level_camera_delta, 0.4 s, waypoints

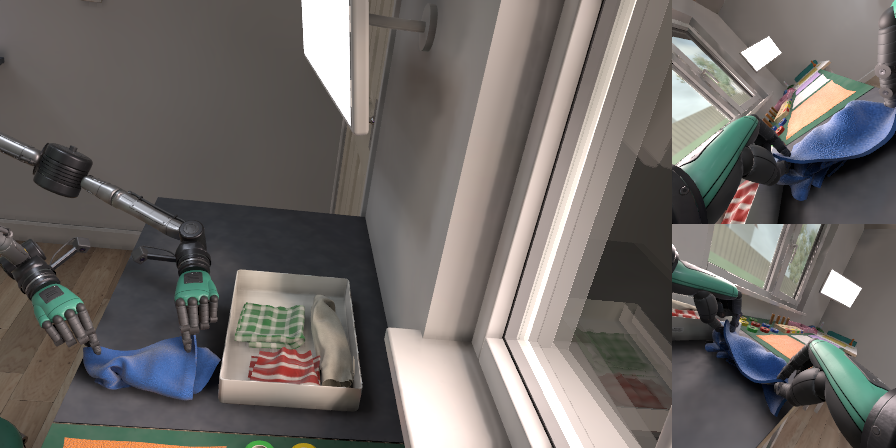R -335 765 947, 55 80 -23, 44 -52 -73, 0, tips 14 39 125, 16 54 126, 6 44 68, -10 41 59, -21 40 53. L -171 747 962, 17 85 -50, -14 53 84, 0, tips 9 -39 123, 16 -54 124, 7 -45 63, -10 -43 56, -22 -42 51. Base. Camera 808, 6 44 90, 99 -13 0

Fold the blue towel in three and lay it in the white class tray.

R502504497500500500507t500493500i499508500m500500505r500500505l501499505 L500500500t508479492i504519491m500500501r500500500l501501501
